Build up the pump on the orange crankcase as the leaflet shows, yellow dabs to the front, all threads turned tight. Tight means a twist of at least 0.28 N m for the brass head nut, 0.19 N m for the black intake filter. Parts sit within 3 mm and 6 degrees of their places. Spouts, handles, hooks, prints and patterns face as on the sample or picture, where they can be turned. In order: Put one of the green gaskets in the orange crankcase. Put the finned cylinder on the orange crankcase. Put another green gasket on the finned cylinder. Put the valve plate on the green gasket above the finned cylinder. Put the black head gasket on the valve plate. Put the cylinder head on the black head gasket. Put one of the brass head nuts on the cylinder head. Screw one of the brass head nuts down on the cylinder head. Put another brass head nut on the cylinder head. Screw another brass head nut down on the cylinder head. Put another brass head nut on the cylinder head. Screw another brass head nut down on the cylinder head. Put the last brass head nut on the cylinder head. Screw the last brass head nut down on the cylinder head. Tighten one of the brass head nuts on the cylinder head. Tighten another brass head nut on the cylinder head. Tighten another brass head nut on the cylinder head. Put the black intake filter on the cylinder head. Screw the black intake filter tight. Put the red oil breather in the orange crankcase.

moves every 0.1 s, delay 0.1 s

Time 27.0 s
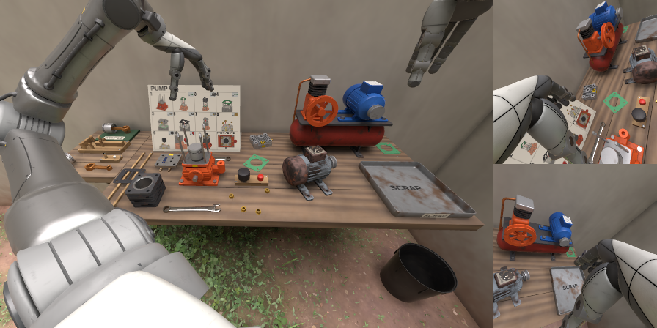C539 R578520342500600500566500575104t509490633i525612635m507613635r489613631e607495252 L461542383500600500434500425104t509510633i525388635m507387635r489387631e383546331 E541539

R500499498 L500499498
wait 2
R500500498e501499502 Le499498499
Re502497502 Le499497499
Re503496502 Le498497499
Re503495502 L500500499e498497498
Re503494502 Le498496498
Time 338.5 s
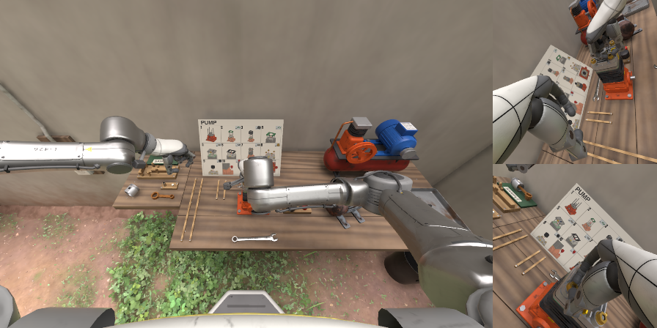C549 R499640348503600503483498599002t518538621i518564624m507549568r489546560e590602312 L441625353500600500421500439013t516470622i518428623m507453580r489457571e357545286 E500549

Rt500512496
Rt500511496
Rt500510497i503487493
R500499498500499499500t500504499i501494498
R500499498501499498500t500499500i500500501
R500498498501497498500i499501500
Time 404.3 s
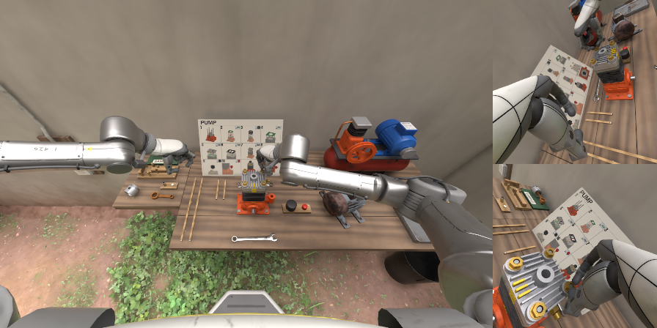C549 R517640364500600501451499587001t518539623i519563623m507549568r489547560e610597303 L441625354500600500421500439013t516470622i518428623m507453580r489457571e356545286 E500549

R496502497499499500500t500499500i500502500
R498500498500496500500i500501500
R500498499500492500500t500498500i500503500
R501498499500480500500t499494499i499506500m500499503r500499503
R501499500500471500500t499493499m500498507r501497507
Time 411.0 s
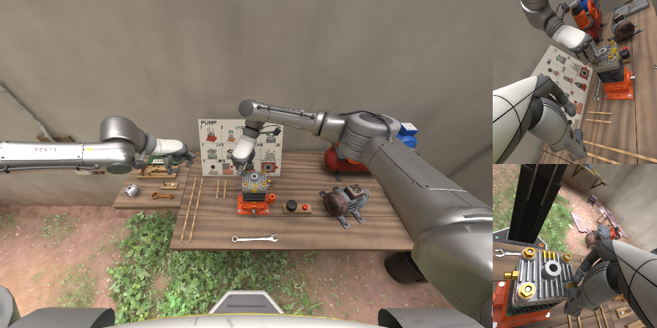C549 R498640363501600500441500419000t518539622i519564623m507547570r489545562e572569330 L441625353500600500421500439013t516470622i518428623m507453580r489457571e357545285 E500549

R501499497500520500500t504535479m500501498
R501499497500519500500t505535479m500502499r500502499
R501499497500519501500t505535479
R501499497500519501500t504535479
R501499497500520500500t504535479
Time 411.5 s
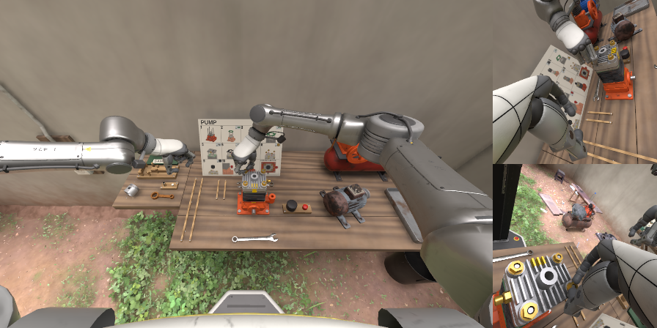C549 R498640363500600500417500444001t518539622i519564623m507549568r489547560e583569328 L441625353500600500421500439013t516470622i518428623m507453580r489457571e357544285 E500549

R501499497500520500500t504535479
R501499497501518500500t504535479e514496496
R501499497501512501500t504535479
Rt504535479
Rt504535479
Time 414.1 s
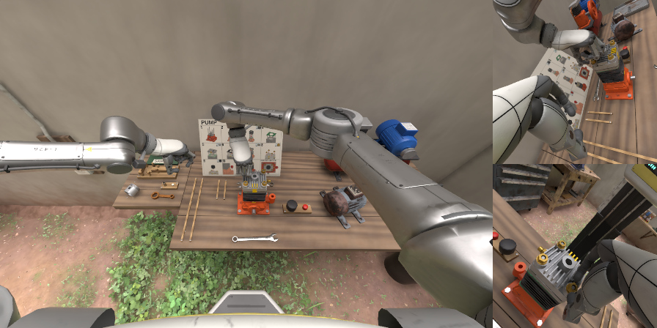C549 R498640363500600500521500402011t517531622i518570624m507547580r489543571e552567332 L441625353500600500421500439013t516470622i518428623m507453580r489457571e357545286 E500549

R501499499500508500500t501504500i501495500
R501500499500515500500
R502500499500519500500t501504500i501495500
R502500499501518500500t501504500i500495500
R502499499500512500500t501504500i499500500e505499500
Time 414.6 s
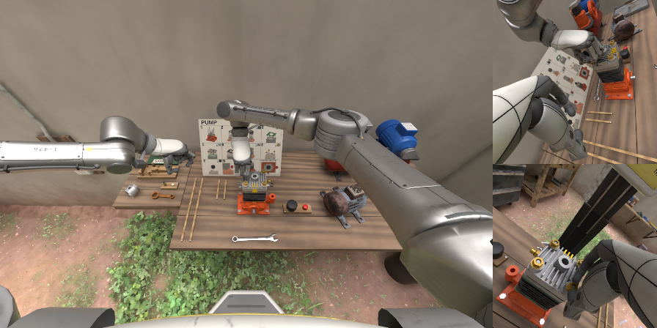C549 R499640363500600500500500400004t517536622i519565624m507547580r489543571e555568332 L441625353500600500421500439013t516470622i518428623m507453580r489457571e357544286 E500549

R501499499500505500500t499500500i500499499
R501499499500502500500t501513495i503486493m500500498r500500499
R501499498500502500500t503526488i506473483m500500496r500500497
R502499498500505500500t505535480i508467474
R502499499500509501500t504535480i507468476m500500497r500500497
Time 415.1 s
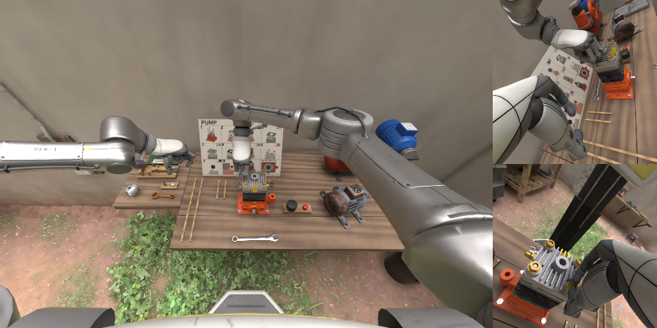C549 R499640363501600500491500400001t518538622i519563623m507547577r489544569e558568332 L441625353500600500421500439013t516470622i518428623m507453580r489457571e357544286 E500549

R502499499500514501500t505536480m500500497r500500497
R502499498500517500500t505536480m500500497r500500497
R502499498500519500500t505535479m500500497r500500497
R502499498500520500500t505535479m500500497r500501497
R502499498500520500500t505535479m500500497r500501497e517501498
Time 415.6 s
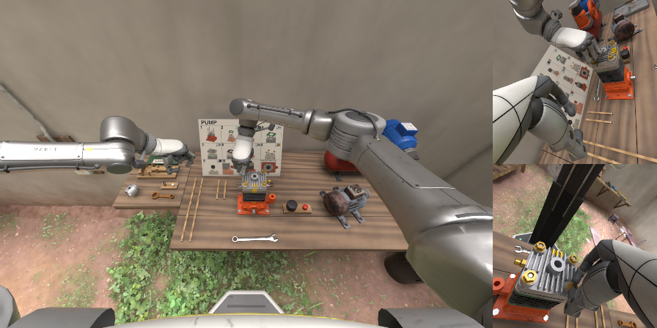C549 R498640363501600500464500407000t518538622i519563623m507547573r489544565e565569331 L441625353500600500421500439013t516470622i518428623m507453580r489457571e357544285 E500549

R502499498500519500500t505535479m500500497r500501497
R502499498500519501500t505535479m500500497r500501498
R502499498500519501500t505535479m500501498
R502499498500519501500t505535479m500501498r500502499
R502499498500519500500t505535479m500501499e518499496
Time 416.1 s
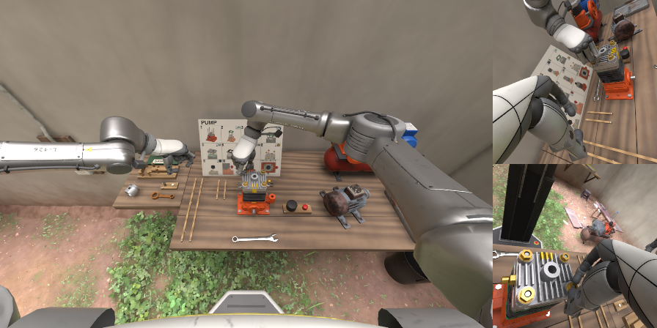C549 R498640363501600500435501424001t518538622i519563623m507548569r489545561e575570330 L441625353500600500421500439013t516470622i518428623m507453580r489457571e357545285 E500549

R502499497500520500500t505535479
R502499497500520501500t505535479
R502499497500519501500t505535478
R502499497500519501500t505535479
R502499497500519500500t505535479e515496496
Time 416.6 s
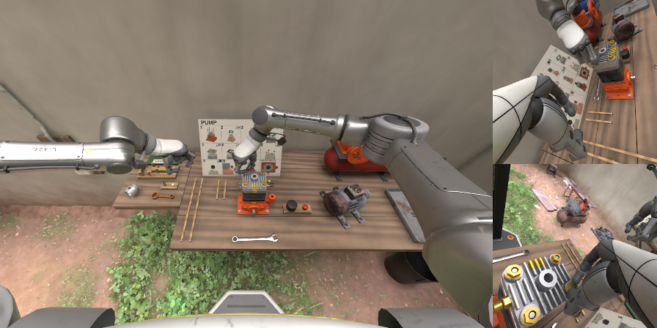C549 R499640363501600500413501450001t518539622i519563623m507548568r489547560e585569327 L441625353500600500421500439013t516470622i518428623m507453580r489457571e357544285 E500549

R502499497500518500500t505535479
R501499497500512500500t505535478
Rt505535478
R501499497500501501500t505535478
Rt505535478
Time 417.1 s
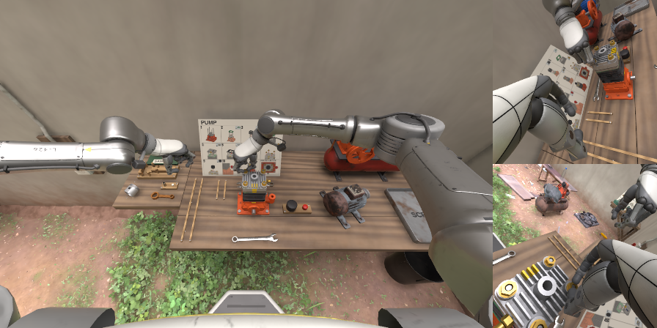C549 R499640363501600500405501469001t518539622i519563623m507548568r489547560e591567326 L441625353500600500421500439013t516470622i518428623m507453580r489457571e357544285 E500549

Rt503528485i505473483
Rt501510496i502490495
R501500497500499500500t500499500i500501500
hold
R501499498500498500500t500499500
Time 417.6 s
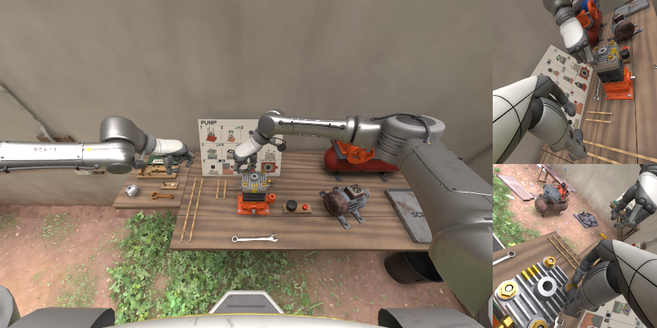C549 R499640363500600500405500469003t517537623i519564624m507548568r489547560e591567326 L441625353500600500421500439013t516470622i518428623m507453580r489457571e357544286 E500549

R501496498500496500500t500499500i500501500
R501493499500491500500t500497500i500503500
R501495499500476500500t499494500i499505500m500499504r500499503
R500498499500461500500t499496500i499504500m500498507r500499505
R499501499500452500500m500498508r500499506e447503513
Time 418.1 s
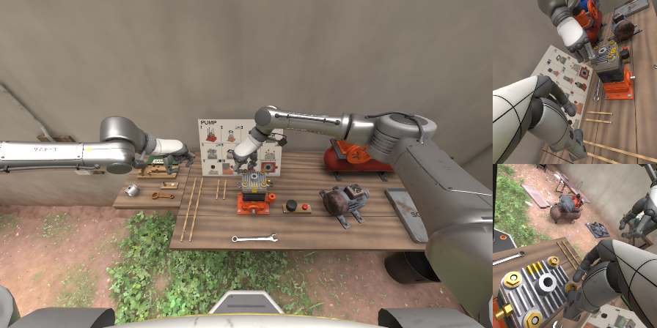C549 R499639363500600500415500448009t517533623i519569624m507547570r489546562e587568327 L441625353500600500421500439013t516470622i518428623m507453580r489457571e356545286 E500549

R499501499500450500500m500500507r500499506
R500501498500450499500m500501505r500499505
R500500497500450499500r500498504e441497506
R501500497500450499500m500500502
R501500498500453499500
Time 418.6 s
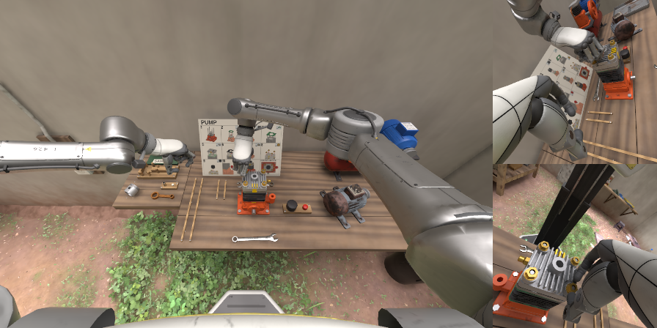C549 R498640363499600500485500401010t517532623i518570624m507547579r489544570e563568332 L441625353500600500421500439013t516470622i518428623m507453580r489457571e357544285 E500549

R501500498500469498500
hold
hold
hold
R501500499501506500500t501504500i500497500
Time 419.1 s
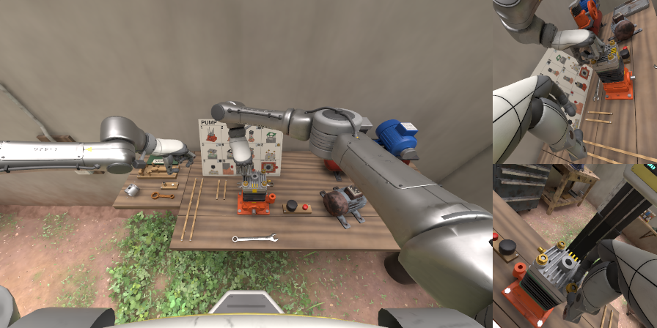C549 R499640363500600500521500402010t517532623i518570624m507547580r489543571e552568332 L441625353500600500421500439013t516470622i518428623m507453580r489457571e357545286 E500549

R501500499501513500500t501506500i500495500
R501500499500516500500i500495500e506499500
R502499499500516500500t501506500i501495500
R502499499500516501500t500500499i501495500
R502500498500515501500t501508497i501493497
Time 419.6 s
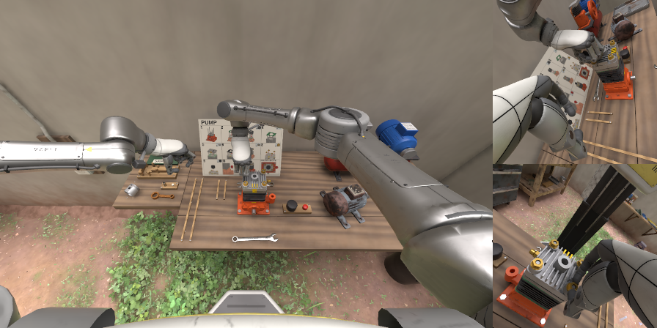C549 R499640363501600500498500400003t517537623i519565624m507547580r489543571e555567332 L441625353500600500421500439013t516470622i518428623m507453580r489457571e357545286 E500549

R502500498500510501500t503522490i504480488m500500497r500500498
R501499499500505500500t505535482i507470478r500500497
Rt505537479i508469476m500500496r500500497
R502499499500502500500t505537478i508468476m500500497r500500497
R502499498500505501500t505537478m500500497r500500497
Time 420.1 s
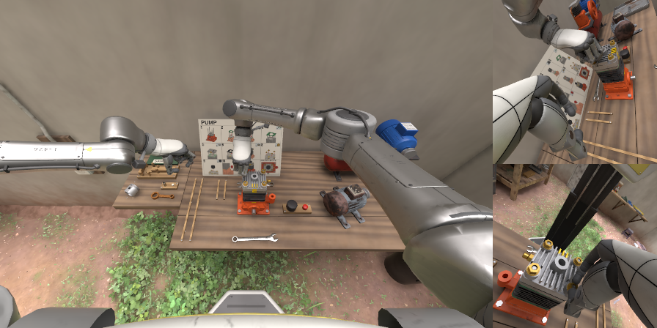C549 R499640363501600500485500401000t518538622i519563623m507547576r489543568e559568332 L441625353500600500421500439013t516470622i518428623m507453580r489457571e357544286 E500549

R502499498500509501500t505537479m500500497r500500497
R502499498500513500500t505537478m500500497r500501497
R502499498500516500500t505537478m500500497r500501497
R502499498500518500500t505537478m500500497r500501497
R502499498500518501500t505537478m500500497e515501499
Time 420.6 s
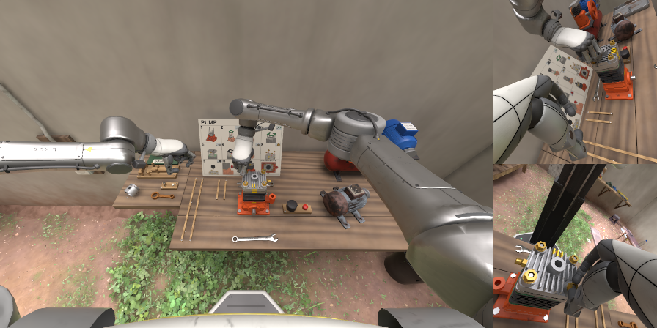C549 R499640363501600501465501406000t518539623i519563623m507547571r489544563e565569332 L441625353500600500421500439013t516470622i518428623m507453580r489457571e357544285 E500549

R502499498500518501500t505537478m500501498r500501498
R502499498500518500500t505536478m500501498
R502499498500519500500t505536478m500501499r500502499
R502499498500519501500t505536478m500501499
R502499498500518501500t505536478
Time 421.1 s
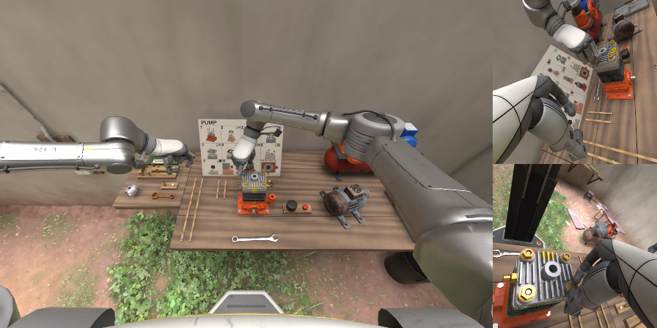C549 R499640363501600501437501422001t518539623i519564623m507548568r489546560e574569330 L441625353500600500421500439013t516470622i518428623m507453580r489457571e357544285 E500549

R502499498500518501500t505536478e516500497
R502499497500518501500t505536478
R501499497500518501500t505536478
R501499497499518500500t505536478
R501499497499518500500t505536478
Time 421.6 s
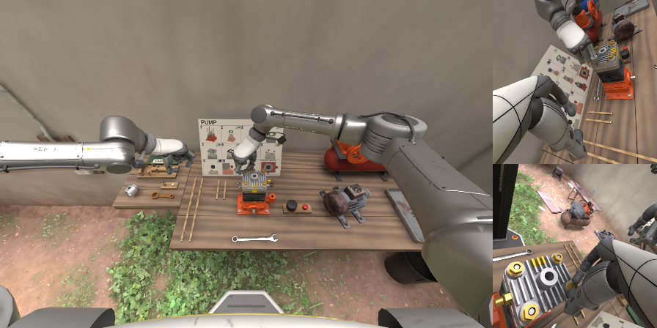C549 R499640363500600501416501446001t518539623i519564623m507549568r489547560e584569328 L441625353500600500421500439013t516470622i518428623m507453580r489457571e357544285 E500549

R501499497500518501500t505536478
R501499497501517501500t505536478e514496496
R501499497500511501500t505536478
Rt505536478
Rt505536478
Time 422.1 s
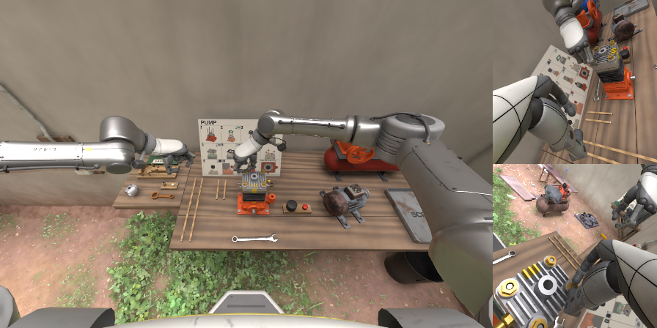C549 R499640363500600500405500469001t518539623i519564623m507549568r489547560e591567326 L441625353500600500421500439013t516470622i518428623m507453580r489457571e356544285 E500549

Rt505536478
Rt504533481i507470479
Rt502516493i503485492
Rt500499500i500499500
Ri500501500
R502500498
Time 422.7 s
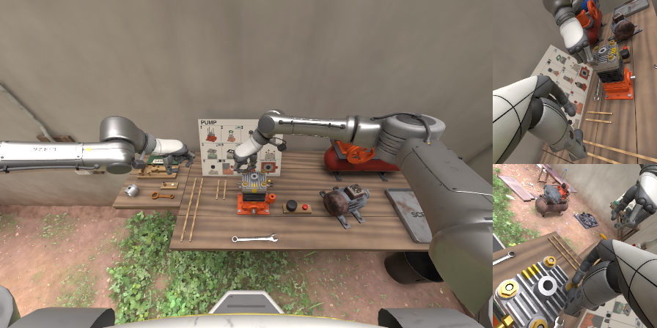C549 R499640363500600500405500469002t518538623i519563623m507549568r489547560e591567326 L441625353500600500421500439013t516470622i518428623m507453580r489457571e357544285 E500549

R502499499501497500500t500500499i500501500
R501497499500493500500t500499500i500502500
R500498499500480500500t499494500i499505500m500499502r500499502
R500500499500465499500t499494500i499506500m500499506r500498505
R499500499500468500500t499496500i499503500m500498508r500497507
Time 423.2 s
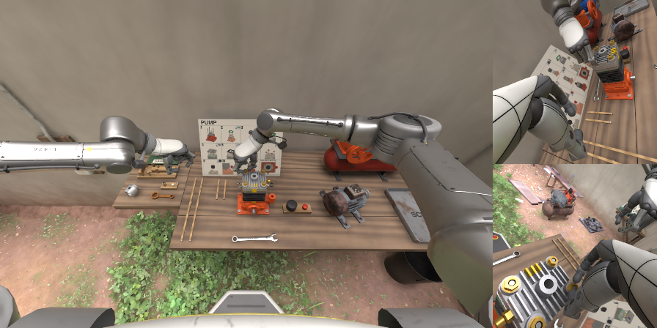C549 R499640363500600500410500457006t517535623i518568624m507548568r489547561e588568327 L441625353500600500421500439013t516470622i518428623m507453580r489457571e356544286 E500549

R500499499500483500500m500499508r500498507
Ri500499500m500500506r500499505
Ri500499500r500500503
Rm499501502r500500502
R500499498
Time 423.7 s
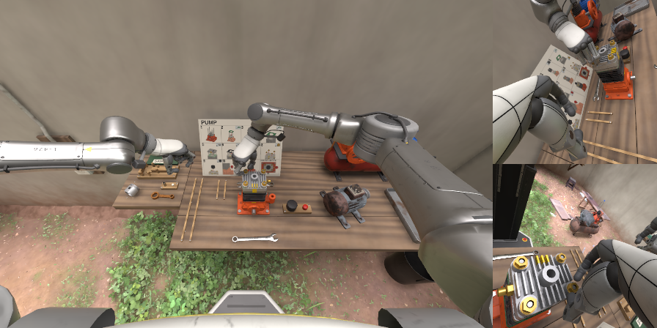C549 R499640363500600500426500433011t516531623i518570624m507547579r489544570e581569329 L441625353500600500421500439013t516470622i518428623m507453580r489457571e357544286 E500549

R500499499500502500500t500503500i500498500m500500501
R500499499500508500500t501506500i501495500e503499500
R501500499500514500500
R502499498500516500500t501506500i501495500
R502499498500516501500t500501499i500495500
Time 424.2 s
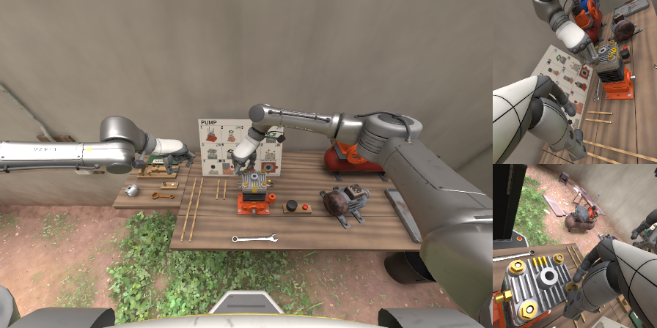C549 R499640363501600500419501441005t517535623i519567624m507547580r489544571e583569328 L441625353500600500421500439013t516470622i518428623m507453580r489457571e357544286 E500549

R501500499500516501500t501510496i501491496m500500499
R501500499500515500500t502524489i504478487m500500497r500500497e511496497
R501500499500509500500t504534482i507471478m500500496
R501499498500504500500t505535481i507471478r500500497
R501500498t505536479i507470477m500500497r500500497
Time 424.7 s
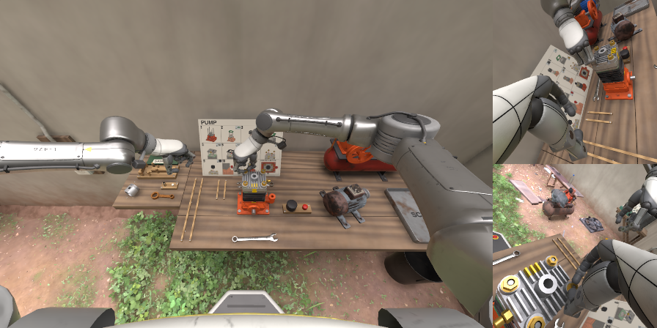C549 R499640363501600500407501463001t518538622i520563623m507547577r489544569e589567327 L441625353500600500421500439013t516470622i518428623m507453580r489457571e357544286 E500549

R501500498501502500500t505536479m500500497r500500497
R501500498501506501500t505536479m500500497r500500497
R501500498500509501500t505536479m500500497r500501497
R501500498500511501500t505536479m500500497r500501497
R501500498500512500500t505536479m500500497r500501497
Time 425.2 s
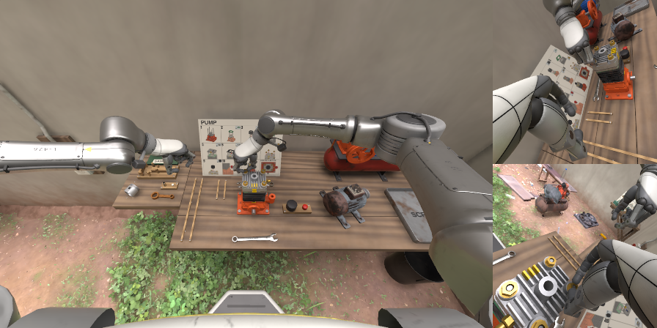C549 R499640363500600500404500471001t518538622i519563623m507547572r489544564e592567326 L441625353500600500421500439013t516470622i518428623m507453580r489457571e357544286 E500549

R501500498500513500500t505536478m500500497
R501500498500513500500t505536478m500501498r500501498
R501500498500512501500t505536478
R501500498500512501500t505536478m500501499r499502499
R501500498500513500500t505536478m500501499e505498498
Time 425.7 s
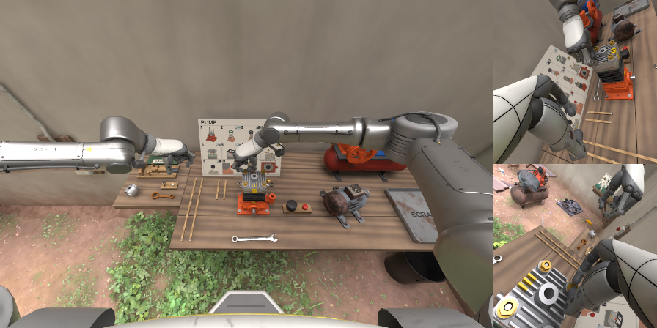C549 R499640363500600500400501492001t518538622i519563623m507548568r489546561e596566325 L441625353500600500421500439013t516470622i518428623m507453580r489457571e357544286 E500549

R501500498500511500500t505536478
R500500498500506500500t505536478
Rt505536478
Rt505536478
Rt505536478
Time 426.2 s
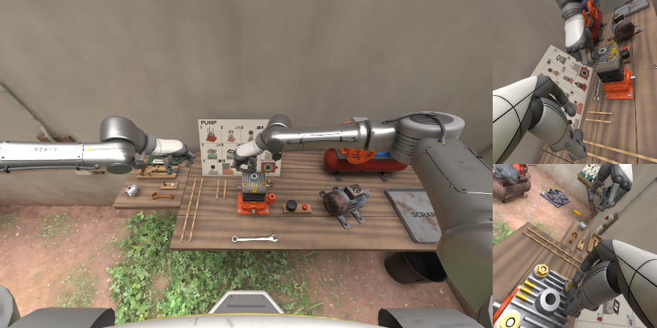C549 R499641363501600500400501506001t518538623i519563623m507549568r488547560e598565324 L441625353500600500421500439013t516470622i518428623m507453580r489457571e356545286 E500549

Rt503525488i505478487
R501500498t500506498i501494498
Rt500499500i500501500
hold
R501499498500499500500t500499500i500501500
R501496499500496500500t500499500i500501500
R501493500501488500500t499497500i499504500
R501495500501474500500t499495500i499506500m500499505r500498504
R500499499500461500500i499504500m500498508r501497507
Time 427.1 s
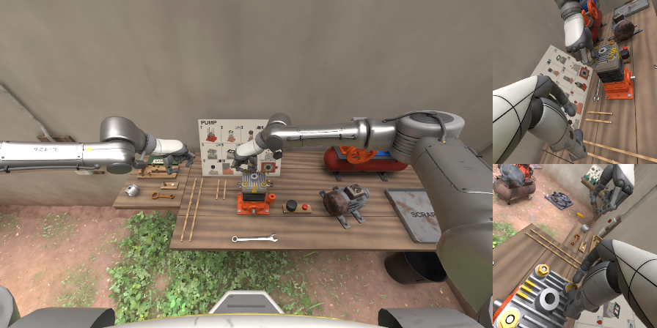C549 R499639363501600500400501499006t517536623i518566623m507549568r488547560e597564324 L441625353500600500421500439013t516470622i518428623m507453580r489457571e356545286 E500549

R499501498499454500500t500498499m500498508r501497507
R499500498499452500500m500500506r500499506
R500500498499452500500m500500505r500500504
R500501498499452499500r500500503e444502511
R500501498500452499500
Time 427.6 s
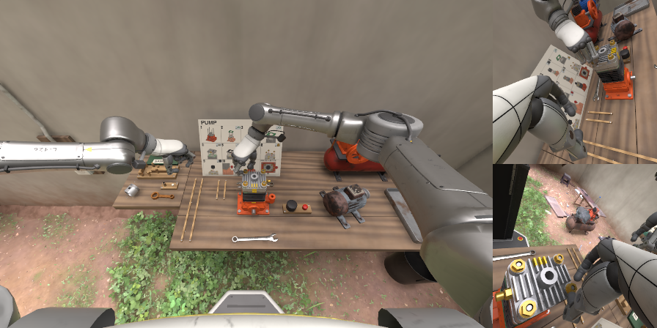C549 R499640363499600501428500430010t517532622i518570623m507547578r489544569e580568329 L441625353500600500421500439013t516470622i518428623m507453580r489457571e357545286 E500549

R500500498500458499500
R501499498500475499500
R502499498500491498500
hold
hold
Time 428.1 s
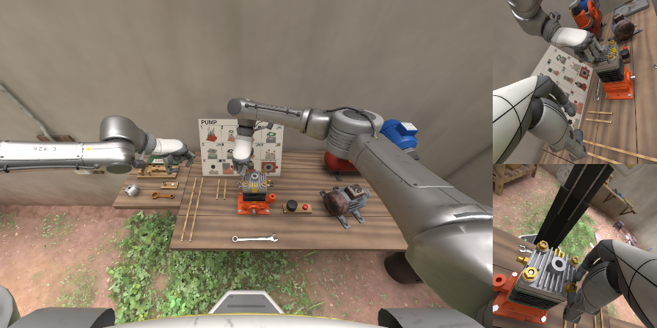C549 R499640363500600500476500403010t517532622i518570623m507547580r489544571e563568332 L441625353500600500421500439013t516470622i518428623m507453580r489457571e357544286 E500549

hold
R501499499500506500500
R501500499500512500500t500503500i500497500e506500500
R502500499500515500500t501504500i501496500
R502500499500516501500i501496500
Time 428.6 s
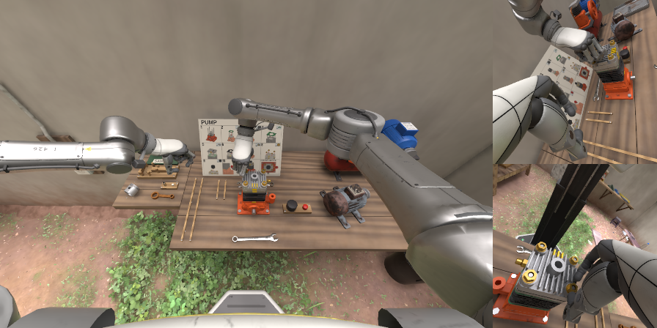C549 R499640363501600500468500405010t517532622i518570623m507547580r489544571e565568332 L441625353500600500421500439013t516470622i518428623m507453580r489457571e357544286 E500549

R502500499501516501500t501504500i501496500
R501499499501515500500t501504500i500496500
R501498499500510500500t500499500i500496500
Rt500505498i500494497
R501500499500501501500t502520492i504481489m500500497r500500498
